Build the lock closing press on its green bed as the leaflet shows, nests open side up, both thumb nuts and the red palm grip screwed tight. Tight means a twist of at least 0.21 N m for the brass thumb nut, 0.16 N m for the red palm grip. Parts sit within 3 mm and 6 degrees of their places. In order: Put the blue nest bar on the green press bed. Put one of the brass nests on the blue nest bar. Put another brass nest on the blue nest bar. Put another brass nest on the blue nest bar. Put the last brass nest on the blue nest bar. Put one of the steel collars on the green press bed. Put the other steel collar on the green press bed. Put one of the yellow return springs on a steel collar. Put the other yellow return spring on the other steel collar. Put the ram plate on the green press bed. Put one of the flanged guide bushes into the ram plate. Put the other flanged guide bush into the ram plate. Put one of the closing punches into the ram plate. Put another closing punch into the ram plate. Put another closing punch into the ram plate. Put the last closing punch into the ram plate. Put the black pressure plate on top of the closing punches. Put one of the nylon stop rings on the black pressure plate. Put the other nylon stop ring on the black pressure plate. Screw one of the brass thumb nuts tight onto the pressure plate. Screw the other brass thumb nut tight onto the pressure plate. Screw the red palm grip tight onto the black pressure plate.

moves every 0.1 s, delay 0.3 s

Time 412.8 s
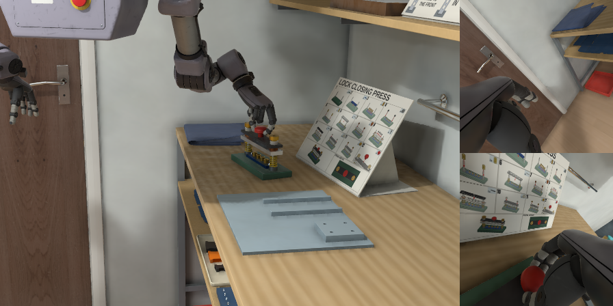C516 R524622734500600501576501435034t514524624i523573625m505573625r488543556l472540551e477568674 L347610713500600500479500402096t515512623i526395624m505394625r484394622l460398603e309568615

R501500500500500500500
hold
hold
hold
R502499500499499500500t505519495i499493499m500493498
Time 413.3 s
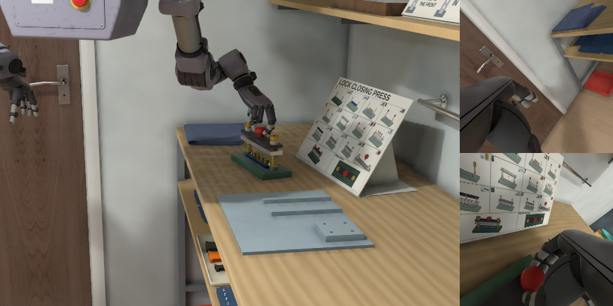C516 R524622734500600502573501432034t514524624i523574625m505573625r488543556l472540551e477567674 L347610713500600500479500402096t515512623i526395624m505394625r484394622l460398603e309568615

R502499500498498500500t502508498i500497499m500497499
R502499500498495500500t499500500i500501500m500501500
R502499500499489500500t499500500
R502499500499472500500t500499500i500501500m500501500
R500500499499455501500i500502500m500501500
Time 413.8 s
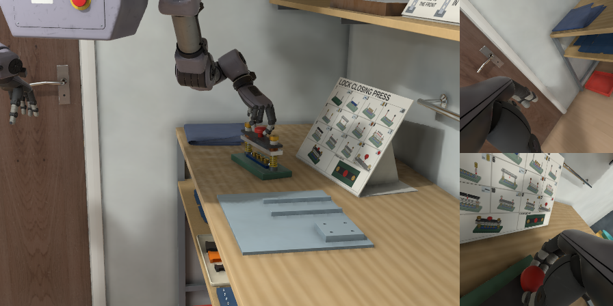C516 R524622734500600501574500433035t515523624i523574625m505573625r488543556l472540551e477567674 L347610713500600500479500402096t515512623i526395624m505394625r484394622l460398603e309568615

R499501498499445501500t500499500i500503500m500502500
R500501498500445500500t500496500i500504500m500504500r500499502l500499502
R501501499500444499500t500494499m500503500r500499505l500499504
R500501499500444500500t501495499i500501500m500501500r500497506l500499504
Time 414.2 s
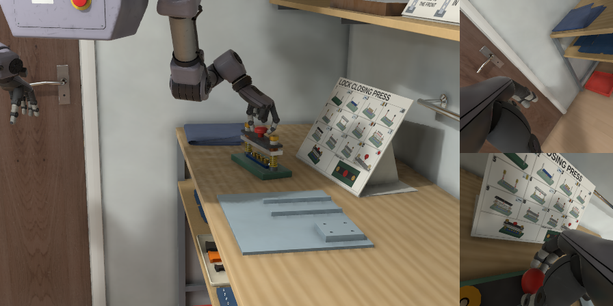C516 R525621734500600501594501466039t514521625i523575625m505575625r488543556l472540551e474575665 L347610714500600500479500402096t515512623i526395624m505394625r484394622l460398603e309568616

R500501499500443500500t501498500i500499500r500498506l500499505
R500500499500443500500t501501500r500499505
R500500499500443501500r500500504l500499503
R500500500500444501500t500501500l500499502
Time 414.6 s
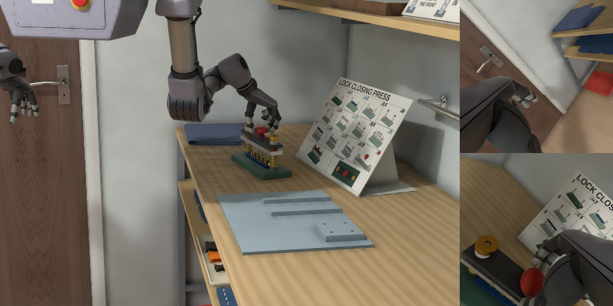C516 R524621734500600500585500553048t515515624i523578625m505578625r489540561l473539555e474585647 L347610713500600500479500402096t515512623i526395624m505394625r484394622l460398603e308568616

R501500500501444501500
R501501499500444501500
R501500499500444502500
R501500500500443502500
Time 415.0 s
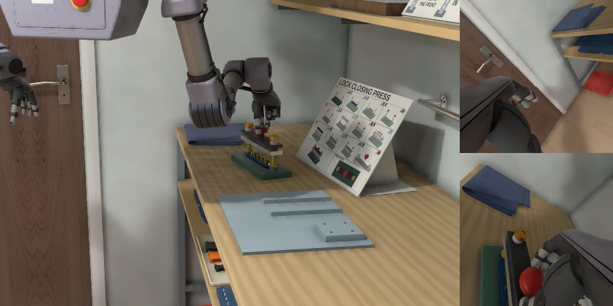C516 R525621734501600500518500598046t515516624i523577625m505577625r489540566l473538559e488586636 L347610713500600500479500402096t515512623i526395624m505394625r484394622l460398603e308568616

R502499501500444502500
R501499501499443501500t500501500i500499500m500498500
R502499501499444501500t500505500i500495500m500495500
R500499500499447502500m500495500
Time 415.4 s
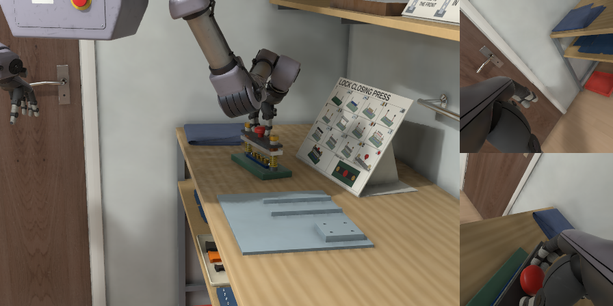C516 R525622733502600500441501581046t515516624i523577625m505577625r489540566l473538559e506579640 L347610713500600500479500402096t515512623i526395624m505394625r484394622l460398603e308568615

R500498499499465502500i500500501m500495500
R500498499499484501500t500504500i500501500m500501500
R500499498
Rt500504500m500501499
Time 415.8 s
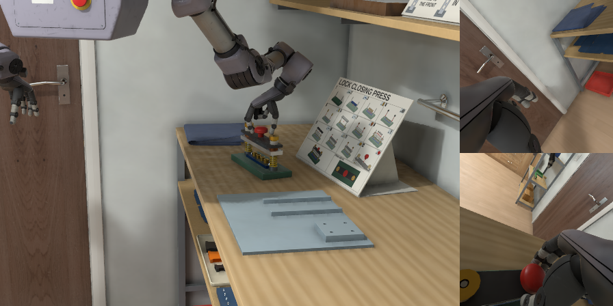C516 R525622734500600501402500517039t515520624i523576626m505574626r489540566l473538559e509566663 L347610714500600500479500402096t515512623i526395624m505394625r484394622l460398603e309569615

Rt500504500
Rt500499500i500499500
R500500500t500504499i500496499m500496499r500500499
Rt501508498i500495499m500494499r500500497l500500497
R500500500500501500500
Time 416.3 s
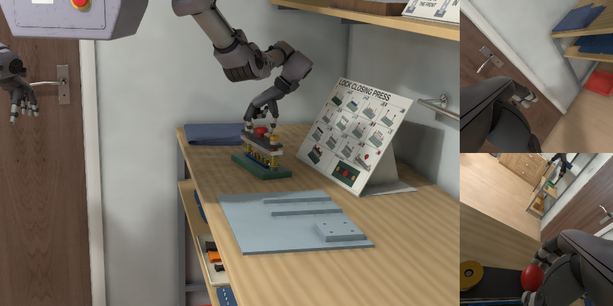C516 R525622733500600500400500510038t515523624i523577625m505576625r489540566l473538559e508562668 L347610714500600500479500402096t515512623i526395624m505394625r484394622l460398603e309568615

R500500500500505500500t501510498i500496500r500500497
R500499500500511500500t501511497i500495499m500494498r500500497l500500498
R500500500500516500500t501512497i500494499m500493498l500500498
R500500500500519500500t501513497i499493499m500492498r500500497l500500498
R500499500500520500500t502514497r500501497l500501498
R500499500501520500500l500501498
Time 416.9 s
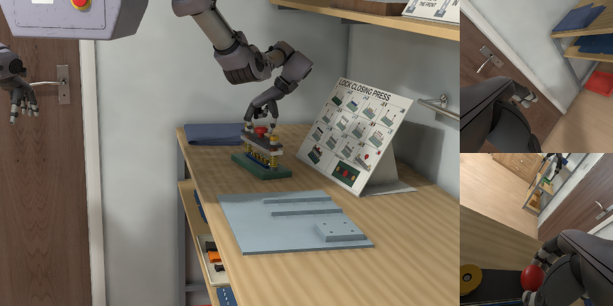C516 R525621733500600500402500518035t515525624i523576625m505575625r489540562l473538556e509564665 L347610714500600500479500402096t515512623i526395624m505394625r484394622l460398603e309568615

R500500500501520500500t502515497r500501498l500501498
R500500500500520500500t502517496i499492499m500492498r500501498l500501498
R500500501500520500500t503519495i499491499m500491497
R500500501501519500500t504519495r500501499l500501499
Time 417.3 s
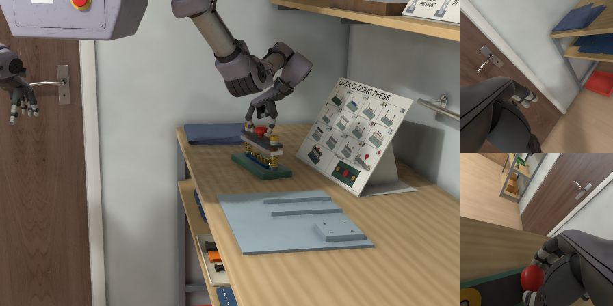C516 R525621733500600500411500545035t514524624i523575625m505574625r488541558l473539553e510570656 L347610713500600500479500402096t515512623i526395624m505394625r484394622l460398603e308568615

R499500500501514500500t505519495r500501499
R500500501500510500500t506519495r500501499
R500500501500500500500
hold
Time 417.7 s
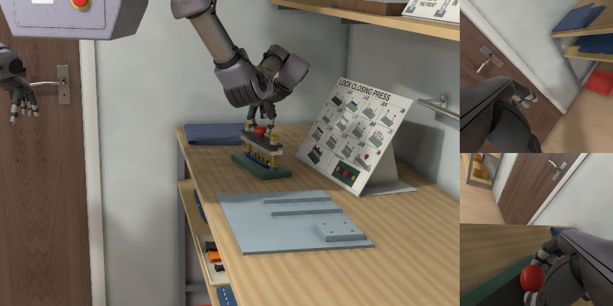C516 R525621733500600500427500568034t512525624i523574625m505573625r488542556l472540551e509575647 L347610713500600500479500402096t515512623i526395624m505394625r484394622l460398603e309568615

hold
hold
R500500500500500500500
hold
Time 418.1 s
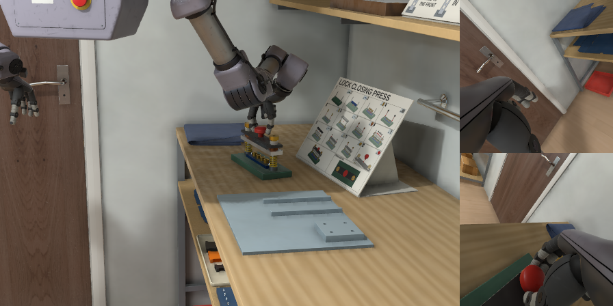C516 R525621733500600500430500571034t513525624i523574625m505573625r488543556l472540551e509575646 L347610714500600500479500402096t515512623i526395624m505394625r484394622l460398603e309568615

R500500500500502500500
R499500500500504500500t506519495m500492498
R499500500500504500500
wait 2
Rt507520495
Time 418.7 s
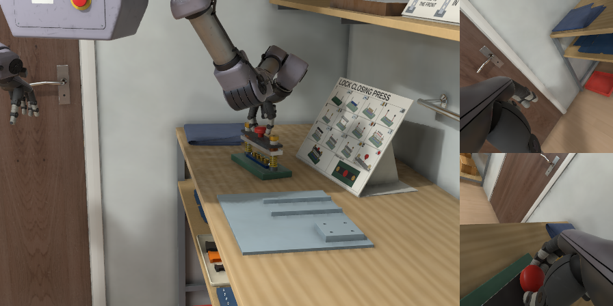C516 R525621733500600500431500572034t513525624i523574625m505573625r488543556l472540551e509576645 L347610713500600500479500402096t515512623i526395624m505394625r484394622l460398603e309568615

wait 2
R500500500500500500500t505513497i499494499m500494499
R500500500500499500500t501503500i500499500m500499500
Rt500499500i500501500m500501500
hold
Rt500499500i500501500m500501500
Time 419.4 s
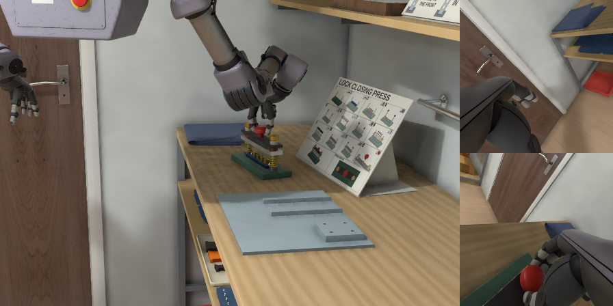C516 R525621733500600500431499573034t513524624i523575625m505573625r488543556l472540551e509576645 L347610714500600500479500402096t515512623i526395624m505394625r484394622l460398603e309568615

Ri500501500m500501500
Rt500497500i500503500m500503500
hold
R500498500t501499500i500501500m500501500r500500501l500500501
R500488500t501495500i500503500m500503500r500499505l500499504
R500476498t502496500i500501500m500502500
R497466487t501493500i500504500m500505500r500499505l500499505
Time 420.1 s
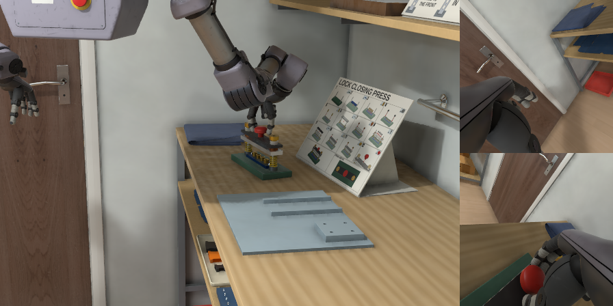C516 R525621733500600500431500573043t513520624i523578625m505577625r488543556l472540551e509576645 L347610714500600500479500402096t515512623i526395624m505394625r484394622l460398603e309568615

R495463473t501492500i501506500m500507500r500499505l500499504
R492465462t501490500i501510500m500510500r500499505l500499504
R491471459t500489500i501511500m500511500r500499504
R492480463t500489500i501511500m500511500
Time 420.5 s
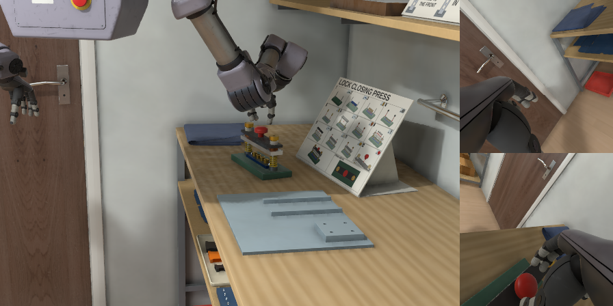C516 R524610730500600501431499573051t514515624i524581626m505581625r488542561l473539556e512575642 L347610714500600500479500402096t515512623i526395624m505394625r484394622l460398603e309568615

R494489472i501506500m500506500
R496496485i500501500m500502500
R498499495
hold
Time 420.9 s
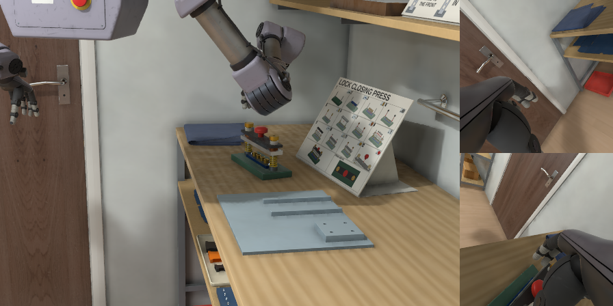C516 R521600714501600501431500573077t515502625i525594626m505594625r489540566l473538559e523573623 L347610713500600500479500402096t515512623i526395624m505394625r484394622l460398603e308568616

hold
hold
hold
hold
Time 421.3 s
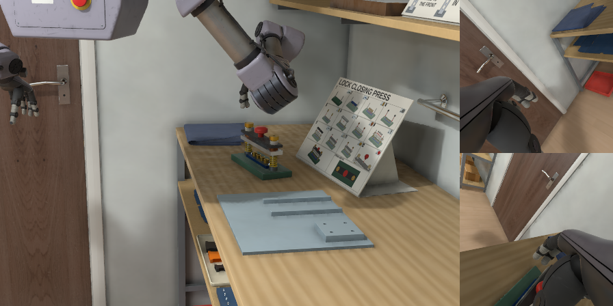C516 R520599712500600500431499573080t515499624i525594626m505595625r489540566l473538559e526571618 L347610714500600500479500402096t515512623i526395624m505394625r484394622l460398603e308568615

hold
hold
hold
hold
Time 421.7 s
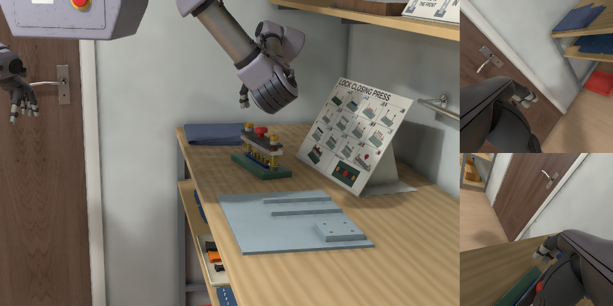C516 R520599711500600500431499573080t515499624i525594626m505595625r489540566l473538559e526571618 L347610714500600500479500402096t515512623i526395624m505394625r484394622l460398603e309568615

hold
hold
hold
hold
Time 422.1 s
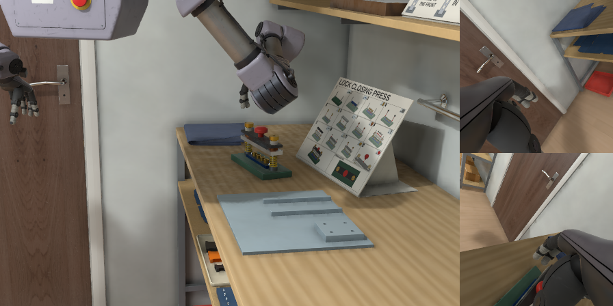C516 R520599711500600500431499573080t515499624i525594626m505595625r489540566l473538559e526571618 L347610714500600500479500402096t515512623i526395624m505394625r484394622l460398603e309568615

done
